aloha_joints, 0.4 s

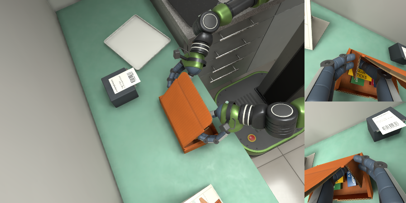R joints -7 -16 107 62 -43 63, 531 -98 927, 76 10 -64, -11 -95 -28, 1, tips 0 -9 143, 12 4 145, -12 14 145. L joints -6 -16 107 62 -43 63, 530 101 926, 76 -9 -65, 12 -95 28, 0, tips 0 8 143, 12 -8 144, -12 -9 145. Torso joints 713. Base. Camera 669 244 1656, -6 -40 -91, -90 42 -13
[-0.113, -0.281, 1.863, 1.081, -0.757, 1.107, 0.00, 0.000, 0.008, 0.143, 0.012, -0.008, 0.144, -0.012, -0.009, 0.145, -0.120, -0.276, 1.859, 1.086, -0.758, 1.101, 0.01, 0.000, -0.009, 0.143, 0.012, 0.004, 0.145, -0.012, 0.014, 0.145, 0.713, 0.000, 0.000, 0.000]

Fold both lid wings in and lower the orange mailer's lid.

[-0.088, -0.326, 1.690, 1.524, -0.721, 0.400, 0.00, 0.000, 0.006, 0.142, 0.012, -0.004, 0.143, -0.012, -0.004, 0.144, -0.088, -0.318, 1.681, 1.529, -0.736, 0.395, 0.00, 0.000, -0.006, 0.141, 0.012, -0.002, 0.143, -0.012, 0.012, 0.145, 0.713, 0.000, 0.000, 0.000]
